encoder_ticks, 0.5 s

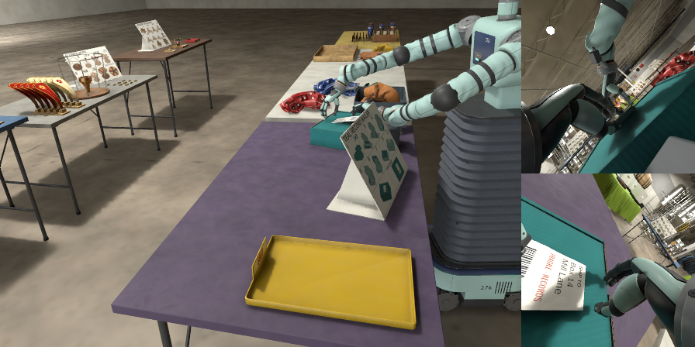R joints 66 32 -56 54 77 -55 22, 669 -148 100, 0 0 -100, 90 43 0, 39, tips 7 15 104, 18 67 105, 3 66 105. L joints 64 26 -90 80 -39 -49 139, 565 -72 112, 61 -46 -64, -50 39 -77, 15, tips 13 -25 104, 18 -52 105, 4 -52 105. Torso joints 283. Base. Camera 834 1722 698, 9 -90 -43, -100 -7 -6
2799,2413,1416,2661,2929,1424,2295,39,7,15,104,18,67,105,3,66,105,2776,2345,1029,2962,1602,1493,3630,15,13,-25,104,18,-52,105,4,-52,105,283,0,0,2048

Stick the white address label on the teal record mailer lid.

2770,2435,1404,2791,2910,1403,2326,41,12,13,104,18,66,105,3,67,105,2776,2344,1029,2960,1600,1494,3631,15,13,-24,104,17,-52,105,4,-52,105,283,0,0,2048
